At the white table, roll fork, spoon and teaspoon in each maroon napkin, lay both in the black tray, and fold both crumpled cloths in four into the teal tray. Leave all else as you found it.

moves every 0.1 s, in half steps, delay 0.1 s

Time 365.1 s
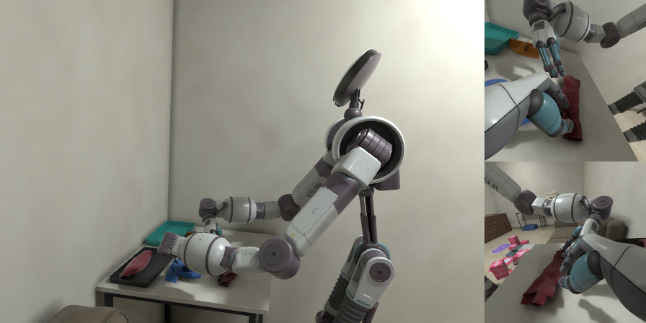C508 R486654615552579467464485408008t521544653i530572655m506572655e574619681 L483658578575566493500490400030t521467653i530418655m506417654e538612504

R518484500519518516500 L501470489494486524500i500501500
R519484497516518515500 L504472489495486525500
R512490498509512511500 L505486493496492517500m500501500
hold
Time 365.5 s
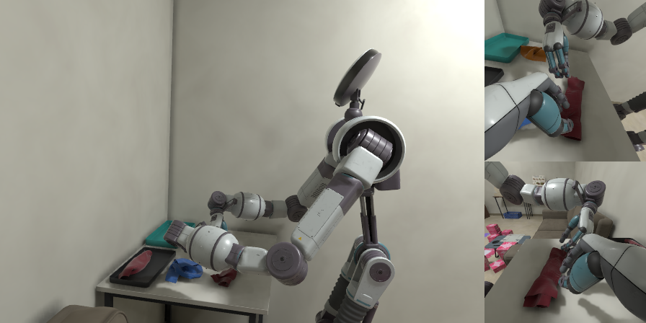C508 R490651615540587471455491411008t521544653i530572655m506572655e583621686 L484654576564577496510487401028t521466653i530418655m506418654e544613494

hold
L497502500
hold
hold
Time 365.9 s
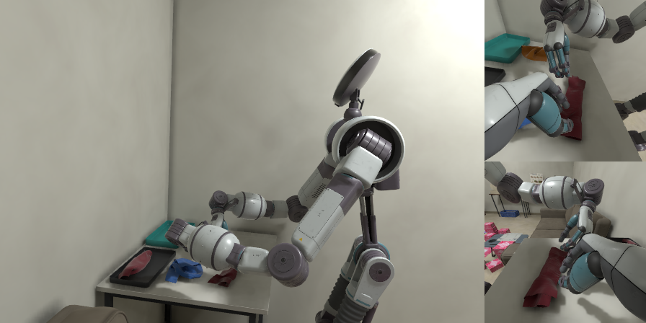C508 R489652616540587471455491411008t521544653i530572655m506572655e583621686 L483654576564577496510487401028t521466653i530418655m506418654e544613494

R502498499 L503498500
R502498499 L503500500
hold
hold
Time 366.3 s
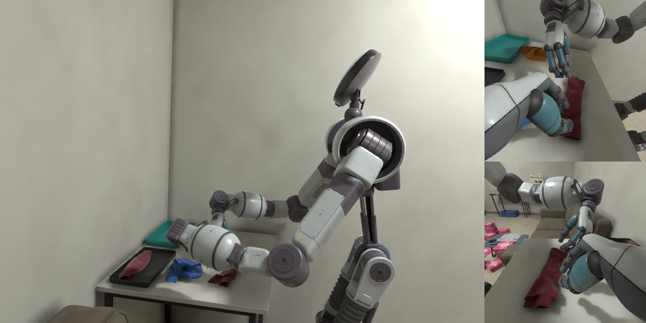C508 R489651615540587471455491411008t521544653i530572655m506572655e583621686 L484654576564577496510487401028t521466653i530418655m506418654e544613494

hold
hold
Re502512477
Re505526451
Re507532434
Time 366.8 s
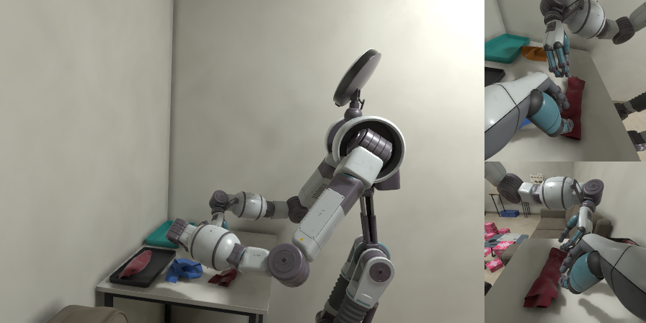C508 R489651615540587470455490411008t521544653i530572655m506572655e584624682 L484654576564577496510487401028t521466653i530418655m506418654e544613494

Re504530428
R500498500e503526426
Re500522426 L500500500
Re497520426
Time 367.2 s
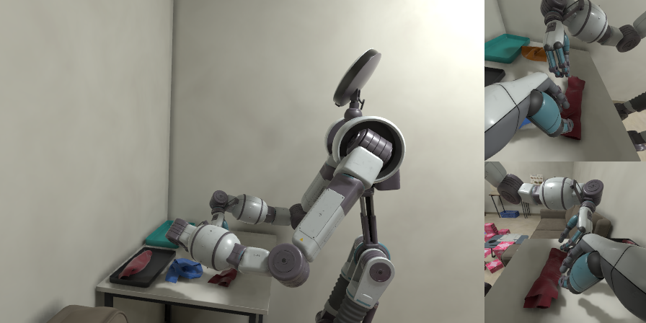C508 R489651615540587470455490411008t521544653i530572655m506572655e585630667 L484654576564577496510487401028t521466653i530418655m506418654e544613494

Re495516423
R499498498e492512423
Re490506427
R500500500e493504448
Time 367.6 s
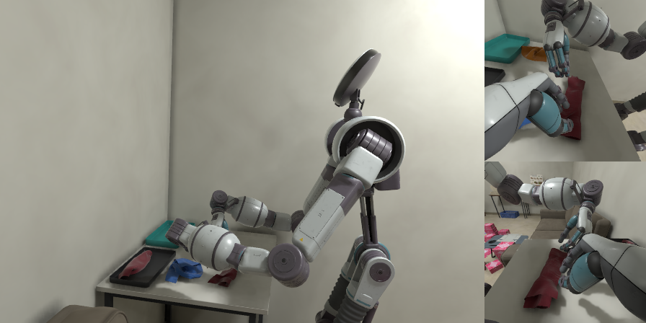C508 R489651615540587470455490411008t521544653i530572655m506572655e585633651 L484653576564577496510487401028t521466653i530418655m506418654e544613494

Re495502475
hold
hold
hold
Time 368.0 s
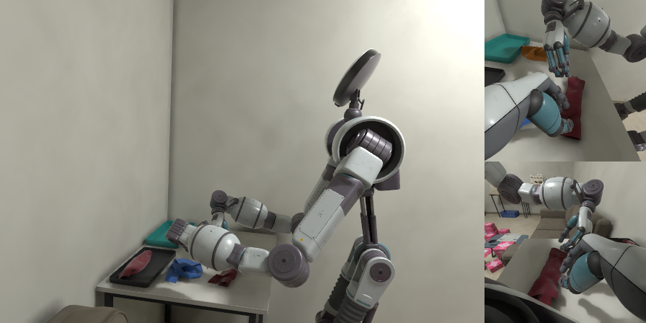C508 R489651615540587471455491411008t521544653i530572655m506572655e584633648 L484653576564577496510487401028t521466653i530418655m506418654e544613494

R502500499503502500500 L502500499501498502500i500501500
R507494499508508506500e522506520 L503492495498492510500t500498500i500502500
R514490498513514512500e542510540 L508484491494488521500t501494499i500504499m500501500
R520486499516518515500e553512550 L509480489493486529500t500499500i500501500m499500500
